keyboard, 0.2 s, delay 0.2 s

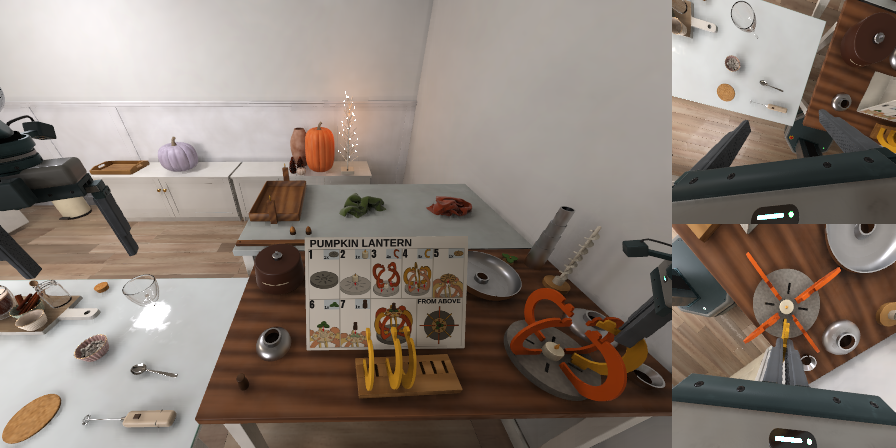R 591 465 271, 0 100 0, 70 0 71, 5. L -443 284 312, 0 100 0, 91 0 41, 128. Base. Camera 636, 0 56 83, 100 0 0

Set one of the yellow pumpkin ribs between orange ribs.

R> a1 f4 s1 x5
